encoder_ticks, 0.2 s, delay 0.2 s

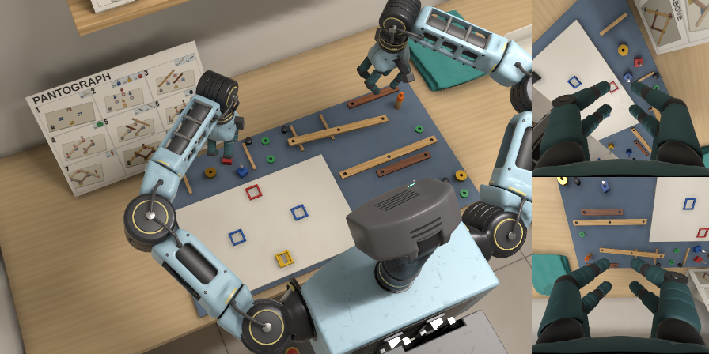R joints 126 45 -109 90 -65 97 132, 491 -227 1122, 0 0 -100, 0 100 0, 26, tips 19 -21 130, 19 21 130, -19 21 130, -19 -21 130. L joints 106 33 -101 84 -76 90 17, 528 147 1026, 0 0 -100, 84 -54 0, 26, tips 19 21 130, 19 -21 130, -19 -21 130, -19 21 130. Torso joints 689. Base. Camera -139 309 2242, 41 -16 -90, -39 -92 -1
3481,2557,804,3070,1306,3152,3554,26,19,-21,130,19,21,130,-19,21,130,-19,-21,130,3257,2420,903,2999,1180,3071,2241,26,19,21,130,19,-21,130,-19,-21,130,-19,21,130,689,0,0,2048

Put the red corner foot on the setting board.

3481,2557,804,3070,1306,3152,3554,32,19,-24,131,19,24,131,-19,24,131,-19,-24,131,3245,2380,876,2946,1181,3037,2464,32,19,24,131,19,-25,131,-19,-25,131,-19,25,131,689,0,0,2048
